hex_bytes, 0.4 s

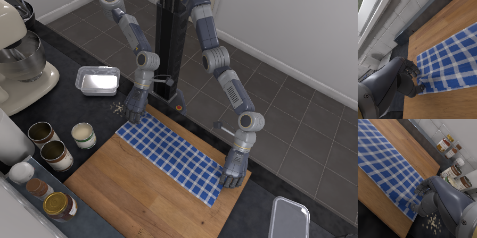R -67 804 520, 1 100 -5, -36 -4 -93, 30, tips 15 24 124, 21 70 125, 4 69 125, -12 67 121, -28 71 109. L 267 803 280, 2 99 -12, 36 11 93, 31, tips 15 -24 124, 21 -71 125, 4 -69 126, -12 -69 122, -28 -71 109. Camera 1754, 10 83 54, 99 -12 0

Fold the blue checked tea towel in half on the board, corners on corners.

7FF7F87E8800800800ADB8008008008007F48018008008008008008008008008007FE8077EF800800800AEE800800800800800800800800800800800800800800800
